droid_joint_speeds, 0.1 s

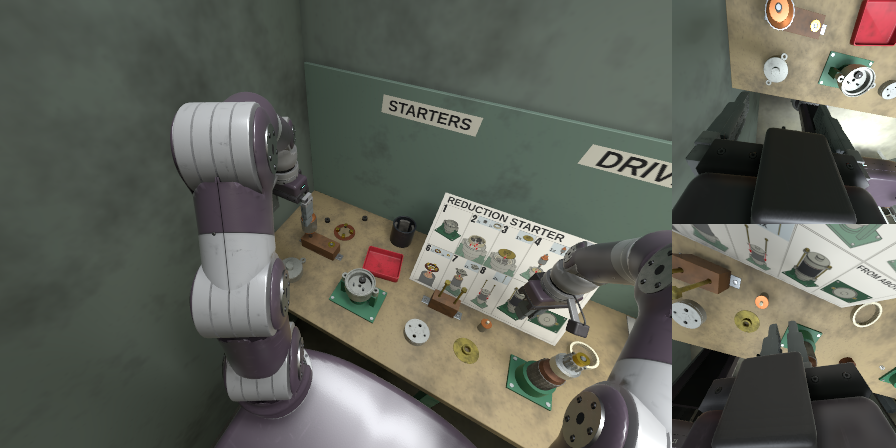R joints 7 31 15 96 1 37 -40, 476 -233 150, 1 1 -100, 53 -85 0, 14. L joints 30 11 13 101 0 55 -30, 379 376 281, 0 0 -100, 0 -100 0, 94. Torso joints 771. Base. Camera 11 39 794, 57 32 -75, 48 -88 0

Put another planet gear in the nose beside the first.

[0.48, 0.35, -0.10, -0.42, -0.04, 0.20, -0.81, 0.85, 0.00, 0.00, 0.00, 0.00, 0.00, 0.00, 0.00, 0.00, 0.000, 0.000, 0.000, 0.00]
